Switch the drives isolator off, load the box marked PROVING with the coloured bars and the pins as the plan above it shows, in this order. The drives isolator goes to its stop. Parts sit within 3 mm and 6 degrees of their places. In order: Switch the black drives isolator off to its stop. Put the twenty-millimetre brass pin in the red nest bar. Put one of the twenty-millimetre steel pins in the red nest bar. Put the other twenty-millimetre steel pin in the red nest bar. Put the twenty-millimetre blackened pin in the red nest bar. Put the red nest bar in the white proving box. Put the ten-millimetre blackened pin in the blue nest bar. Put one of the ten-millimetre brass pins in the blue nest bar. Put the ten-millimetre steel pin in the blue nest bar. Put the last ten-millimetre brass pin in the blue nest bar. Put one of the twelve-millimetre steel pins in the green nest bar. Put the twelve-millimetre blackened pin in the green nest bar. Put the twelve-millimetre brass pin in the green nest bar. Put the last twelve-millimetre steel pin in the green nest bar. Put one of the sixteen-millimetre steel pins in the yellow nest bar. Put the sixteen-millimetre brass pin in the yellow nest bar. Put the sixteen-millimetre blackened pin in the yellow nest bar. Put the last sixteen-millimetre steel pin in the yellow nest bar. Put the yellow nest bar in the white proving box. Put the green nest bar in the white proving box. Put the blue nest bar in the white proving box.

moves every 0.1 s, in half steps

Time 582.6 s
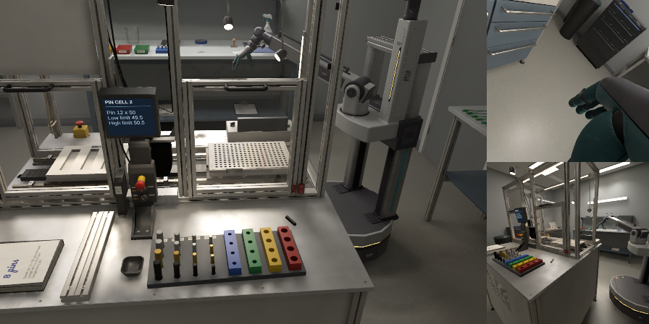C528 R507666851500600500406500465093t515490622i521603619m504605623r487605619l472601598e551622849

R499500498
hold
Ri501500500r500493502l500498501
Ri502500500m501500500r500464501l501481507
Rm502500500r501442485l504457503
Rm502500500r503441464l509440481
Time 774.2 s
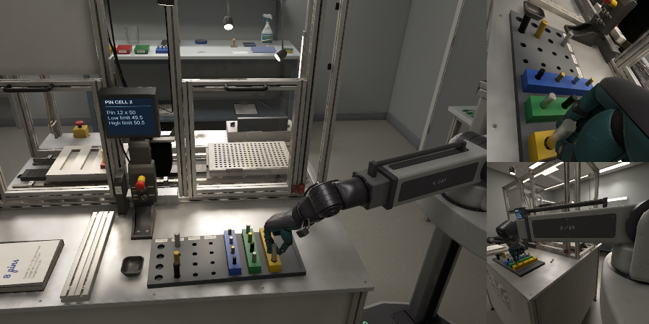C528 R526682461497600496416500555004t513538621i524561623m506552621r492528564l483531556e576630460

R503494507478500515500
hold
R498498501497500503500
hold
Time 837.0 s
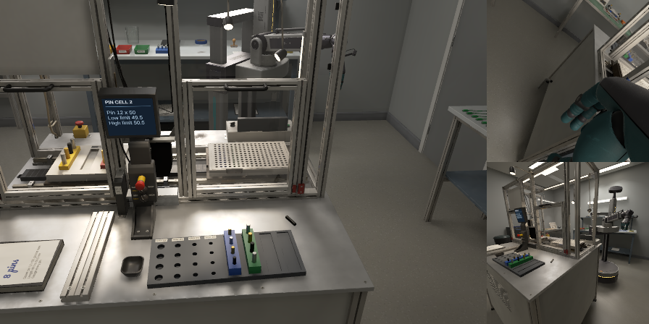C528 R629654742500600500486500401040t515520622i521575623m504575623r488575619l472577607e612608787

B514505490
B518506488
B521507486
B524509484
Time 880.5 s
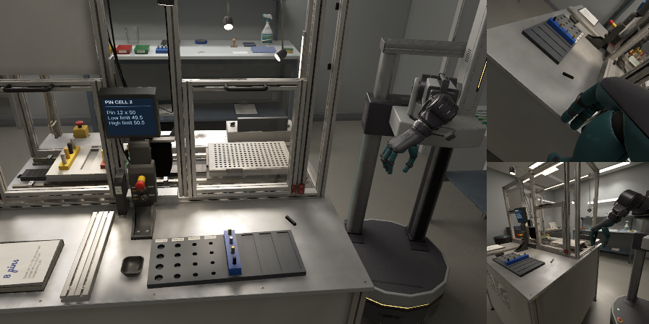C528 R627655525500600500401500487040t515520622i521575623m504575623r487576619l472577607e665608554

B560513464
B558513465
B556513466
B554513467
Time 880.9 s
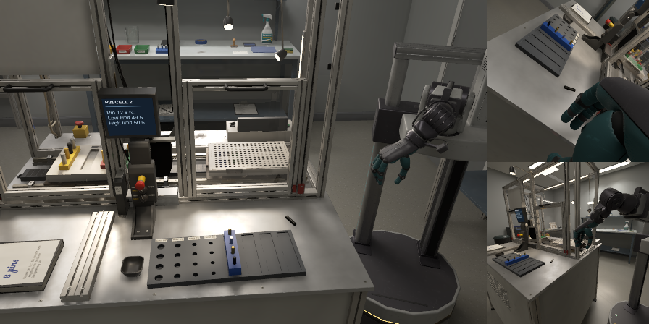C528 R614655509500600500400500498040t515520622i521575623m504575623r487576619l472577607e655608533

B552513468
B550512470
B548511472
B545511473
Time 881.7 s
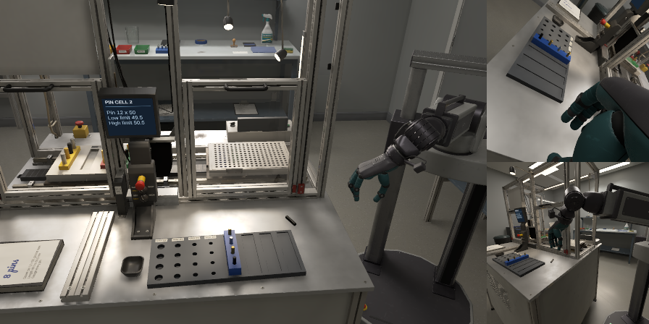C528 R591655486500600501401500515040t515520622i521575623m504575623r487576619l472577607e635608504

B531508481
B528507483
B525506485
B522505487
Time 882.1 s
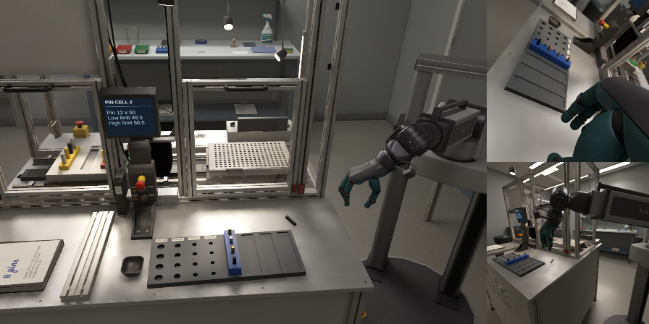C528 R583655479500600501402500520040t515520622i521575623m504575623r487576619l472577607e628608495

B519505489
B516504490
B512503492
B509502495
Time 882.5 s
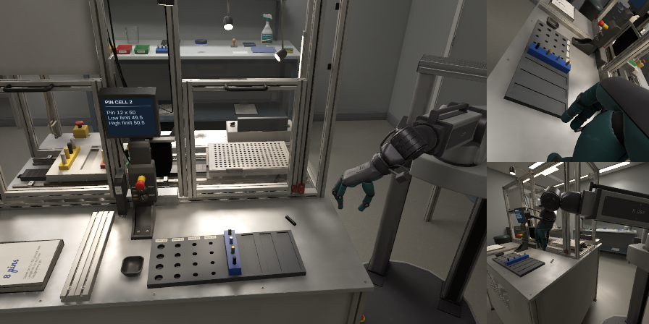C528 R578655476500600501403500523040t515520622i521575623m504575623r487576619l472577607e623608490

B506502496
hold
hold
hold
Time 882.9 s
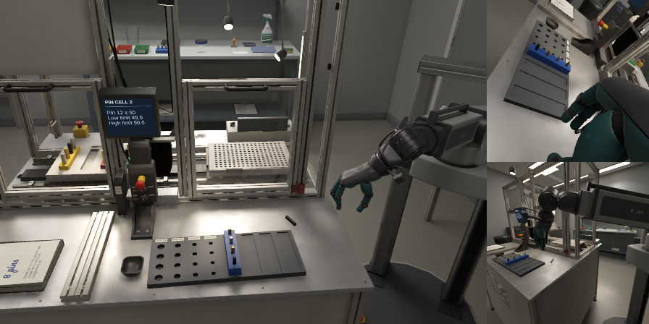C528 R577655476500600501403500523040t515520622i521575623m504575623r487576619l472577607e622608489

hold
hold
R475506497500496500500
R445512495500494500500
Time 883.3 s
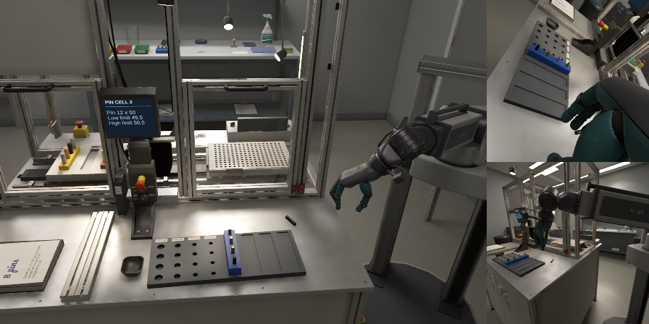C528 R576655476500600501403500523040t515520622i521575623m504575623r487576619l472577607e621609489

R418518494500490500500
R398522492497488500500
R390524494497488500500
R390524494498486501500
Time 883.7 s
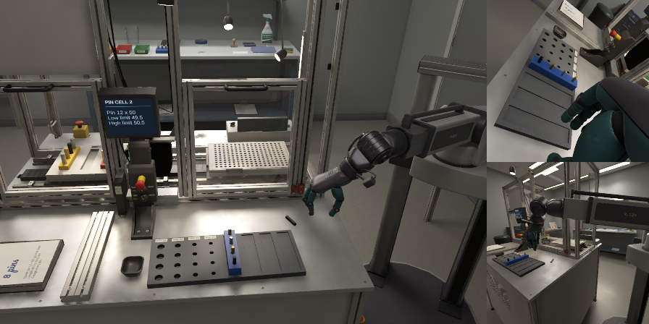C528 R555660475501600500401501514040t515520622i521575623m504575623r487576619l472577607e602612489

R391524492498486501500
R391524492498486501500
R391528492498488501500
R391528492498488501500
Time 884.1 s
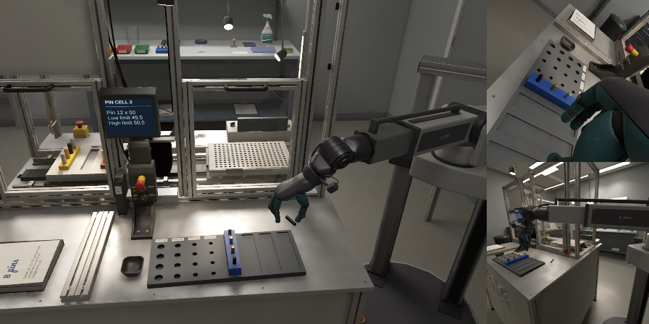C528 R531665473501600499400501504040t515520622i521575623m504575623r487576619l472577607e580616489

R391528492498486501500
R391532492497486503500
R394536493498488504500
R400538493500488503500
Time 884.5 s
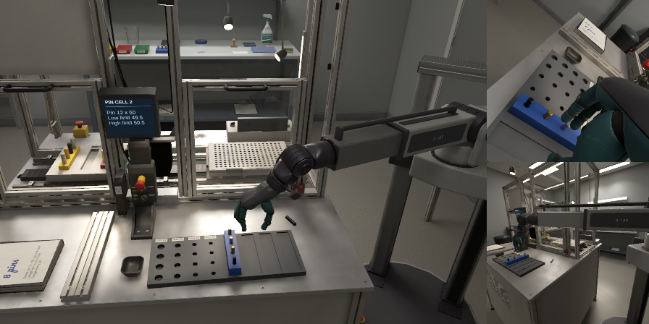C528 R508672472501600498400501494040t515520622i521575623m504575623r487576619l472577607e557622489

R423540493498490501500
R448538496498494501500
R476524499
hold
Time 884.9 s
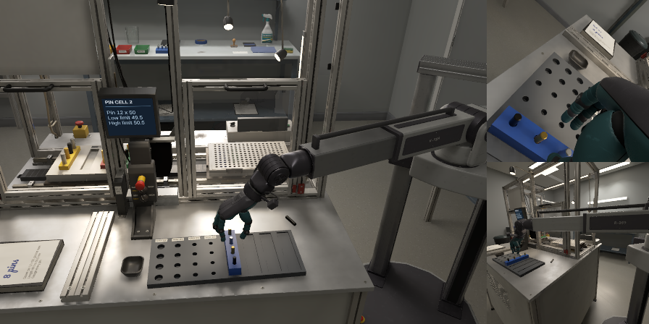C528 R496680472501600498401501489040t515520622i521575623m504575623r487576619l472577607e545628490

hold
hold
R499500498
R499510498500498500500
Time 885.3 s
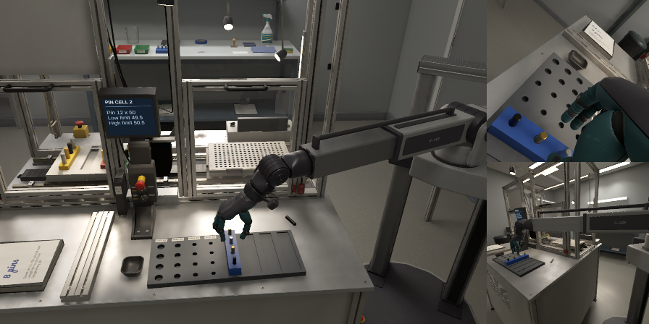C528 R496680472501600498401500489040t515520622i521575623m504575623r487576619l472577607e546628490

R499526498
R500538500
R500544500
R502540499t500504500i500498500m500497500r501496500l500496500
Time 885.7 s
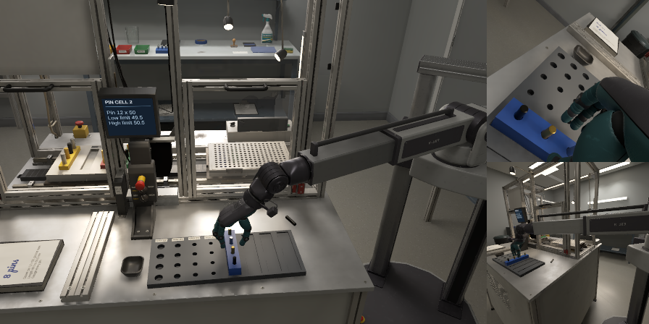C528 R496687472501600498401501488040t515520622i521575623m504575623r487576619l472577607e545634490

R500534497t500505500i500495500m500494500r501495500l500494500
R500526497t500505500i500492500m500494500r500495500
R500512500t500504500m500496500r500495500l500495500
R500504500t500501500i500502500m499500500r500496500
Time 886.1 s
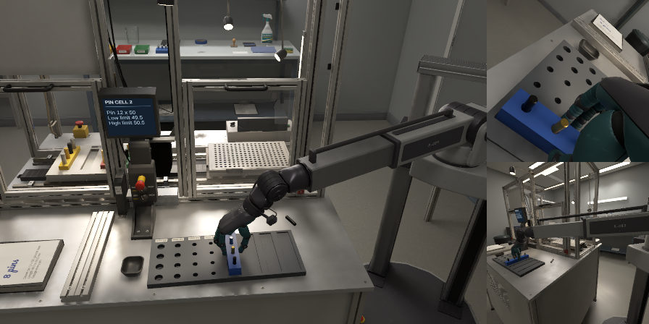C528 R496692472501600498401500488031t515524622i521570623m504570623r488570620l472571607e545639490

Rt501515496i499496499m500497499r500498500
Rt503528489i499488497m500493497r500496499
Rt504536484i499482496m500490497r500494499
Rr500493498
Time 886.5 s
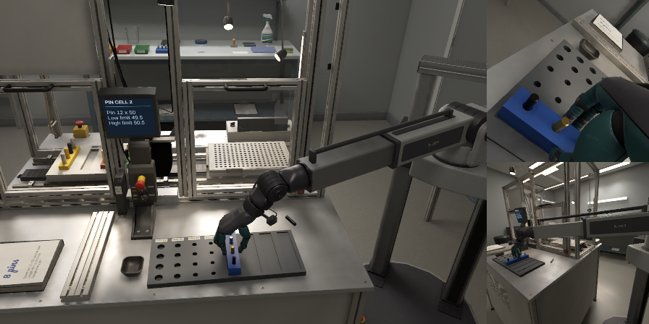C528 R496692472501600498401500488028t516527621i521570623m504570623r487570620l472569607e545639490

Ri500481495m501488496l500499500
Rm501488496r501493498
hold
Rt503534484r501494499
R502492499
R502474499
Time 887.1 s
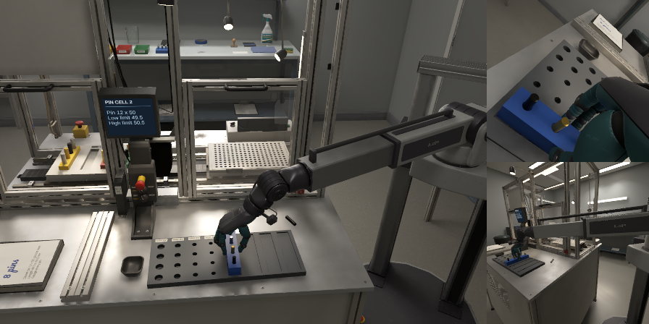C528 R496692472501600498401501488028t516527622i521570623m504570623r488570620l472568607e545639490

R509458498500502500500
R527452499500506500500
R547454501500510500500
R560458501500514500500
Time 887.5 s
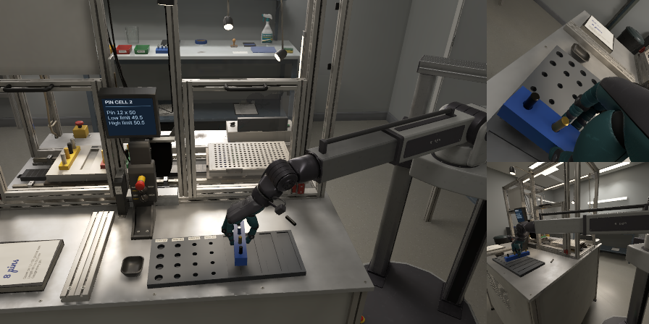C528 R501683472501600497400500492028t516527622i521570623m504570623r488569620l472568607e551631489

R567464500500516500500
R568470499500514500500
R568472499500514500500
R570474498502514499500
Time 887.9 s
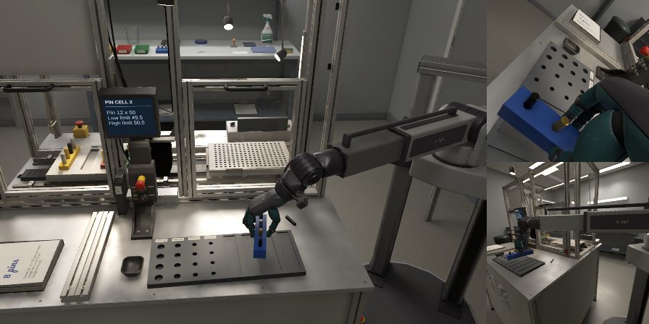C528 R518676472500600497400500505028t516527622i521570623m504570623r488569620l472568607e566625488

R571476499502516499500
R571476499502516499500
R570476501502514499500
R571476499502514499500
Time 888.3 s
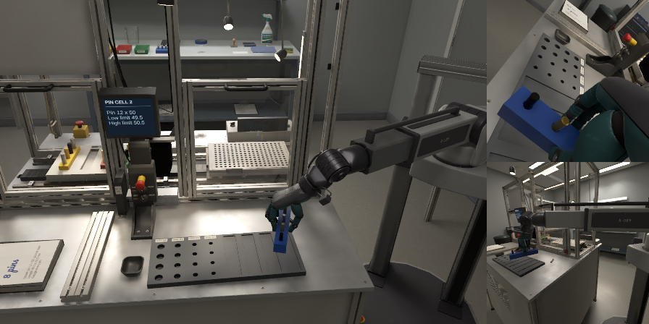C528 R533671472499600498401500516028t516527622i521570623m504570623r488569620l472568607e581621486

R571476499502516499500
R571478499500516500500t501533484r500493498
R571478499499514498500
R571478499500514497500
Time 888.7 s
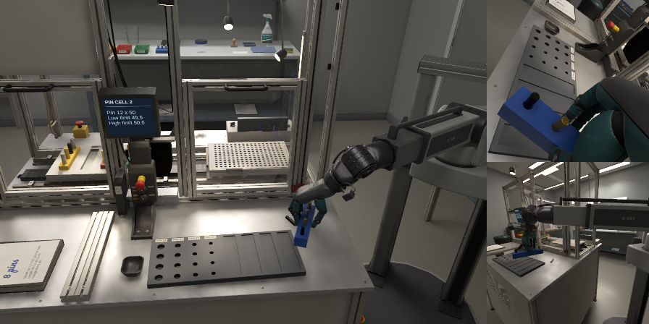C528 R547666472499600497404500526028t516527622i521570623m504570623r487569620l472568607e595617484

R571478499502516499500
R571480499502516499500
R571480499502516499500
R571480499502516499500
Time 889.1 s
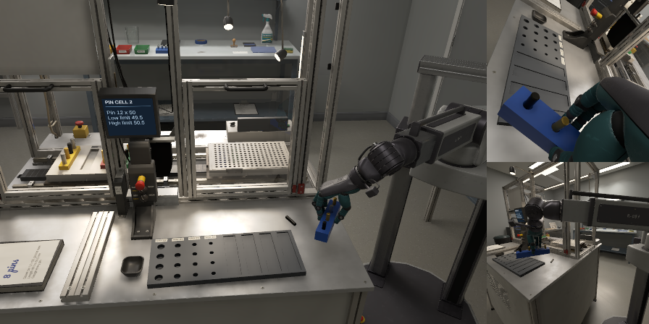C528 R565661472498600498408499539028t516527621i521570623m504570623r487569620l472568607e609614482

R570478501500514497500
R570478501500514497500
R571480499502516499500
R571480499502516499500
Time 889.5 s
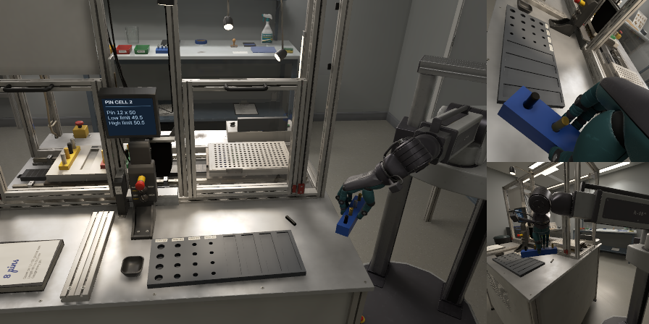C528 R578657472498600498412499548028t516527621i521570623m504570623r487569620l472568607e622610481

R566482499502514499500
R557484498500512497500t500533485
R540488499500508497500
hold
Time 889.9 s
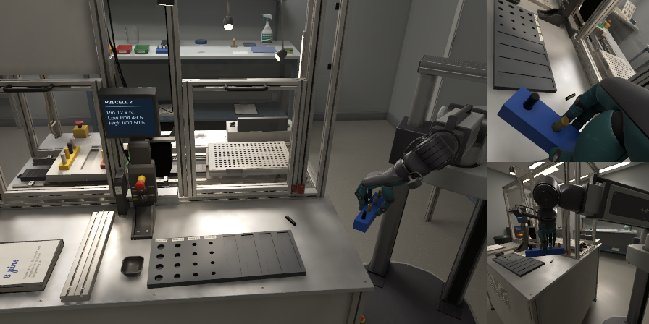C528 R591654472498600498417500556028t516527622i521570623m504570623r487569620l472568607e632608479

R502498499
hold
hold
Rt500532486i499482496
B497499501
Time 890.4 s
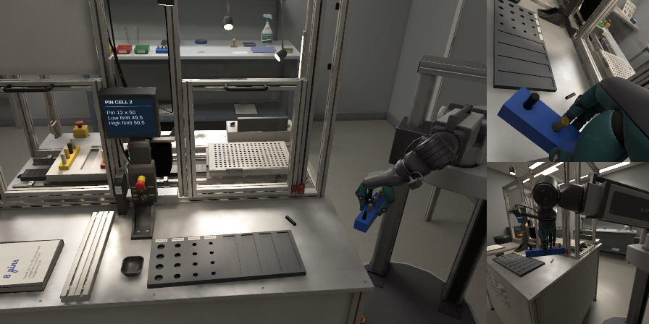C528 R591654472499600498417500556028t516527622i521570623m504570623r487569620l472568607e632608479

B493497503
B490495505
Rt500530487i500483496m500490497r501494498 B486494507
Rt499529488 B483492508
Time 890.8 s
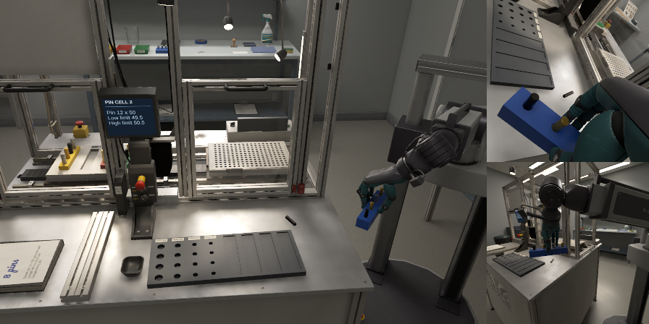C528 R594654475499600498416500554028t516527622i521570623m504570623r487569619l472568607e634608483

B479490509
Rt499528488i499484496m501490497r501495499 B476489511
B473488513
B470486515
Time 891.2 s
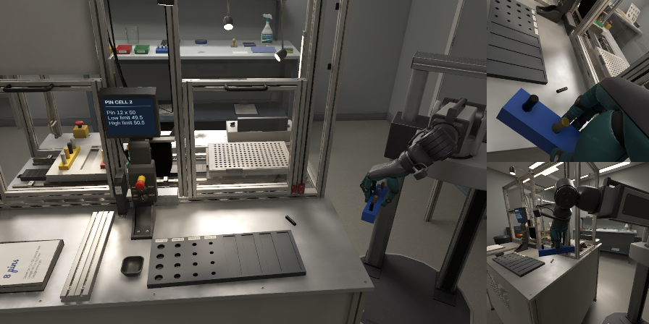C528 R598654483499600498414500551028t514527622i521570623m504570623r488570620l472568607e638608492

B466484516
Rt501529488 B463482517
B460481519
B458480520
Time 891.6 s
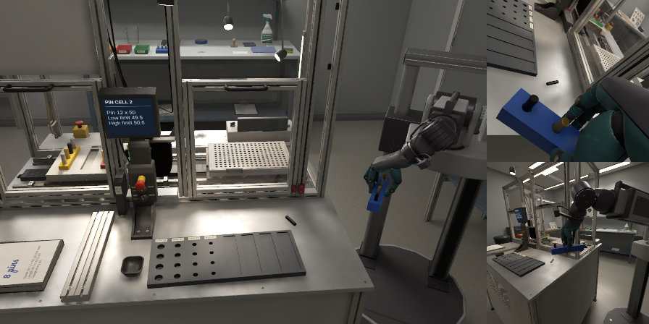C528 R605654496499600498412500547028t514527622i521570623m504570623r488570620l472568607e644608506

B455479521
B452477523
B450476524
B447475525
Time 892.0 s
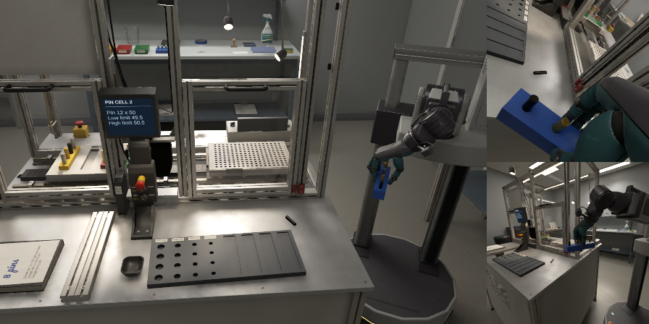C528 R611654511499600498409500541028t514527622i521570623m504570623r488570620l472568607e650608525

B445474526
B443473527
Rt502529488i500484496 B441472528
B440471529
